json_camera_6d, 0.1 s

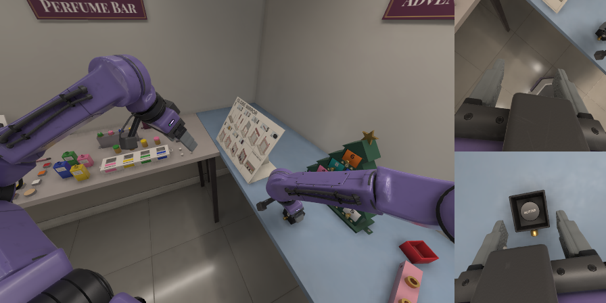R 241 217 618, 41 59 70, 40 57 -72, 72. L -129 -31 470, 28 46 84, 80 37 -47, 72. Base. Camera 1468, 0 -78 -62
{"right": {"position": [0.241, 0.217, 0.618], "rotation": [0.822, -0.570, -0.001, 0.396, 0.573, -0.718], "gripper": 0.072}, "left": {"position": [-0.129, -0.031, 0.470], "rotation": [0.531, -0.807, 0.260, 0.800, 0.375, -0.469], "gripper": 0.072}, "base": [0.000, 0.000, 0.000]}

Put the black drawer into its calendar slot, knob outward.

{"right": {"position": [0.242, 0.236, 0.632], "rotation": [0.808, -0.589, -0.020, 0.398, 0.570, -0.719], "gripper": 0.072}, "left": {"position": [-0.128, -0.031, 0.470], "rotation": [0.531, -0.807, 0.260, 0.800, 0.375, -0.469], "gripper": 0.072}, "base": [0.000, 0.000, 0.000]}
